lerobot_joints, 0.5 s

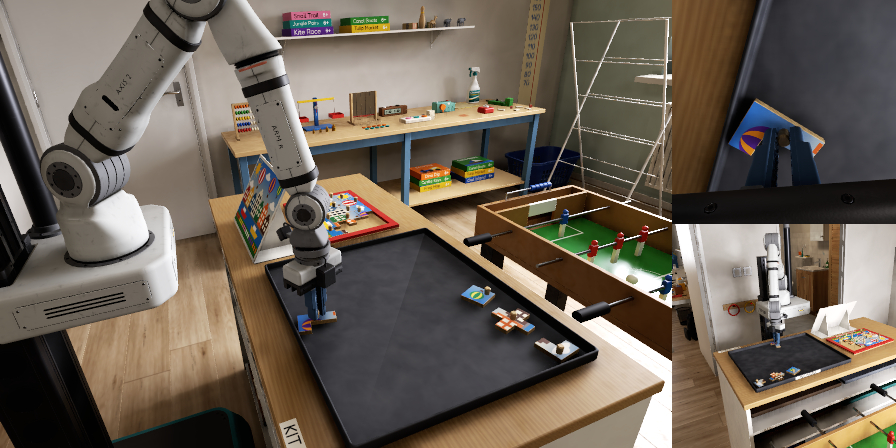R joints 30 40 126 -1 14 -144, 417 -207 32, 0 -1 -100, 90 43 0, 10. Torso joints 552. Base. Camera 235 -860 536, 30 85 -42, 93 -36 -5
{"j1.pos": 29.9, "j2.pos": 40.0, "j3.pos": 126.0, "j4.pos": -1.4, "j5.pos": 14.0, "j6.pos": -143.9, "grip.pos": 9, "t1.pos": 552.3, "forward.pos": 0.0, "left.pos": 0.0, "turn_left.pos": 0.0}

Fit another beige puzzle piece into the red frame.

{"j1.pos": 28.2, "j2.pos": 34.1, "j3.pos": 126.6, "j4.pos": -1.0, "j5.pos": 19.3, "j6.pos": -138.3, "grip.pos": 0, "t1.pos": 552.3, "forward.pos": 0.0, "left.pos": 0.0, "turn_left.pos": 0.0}
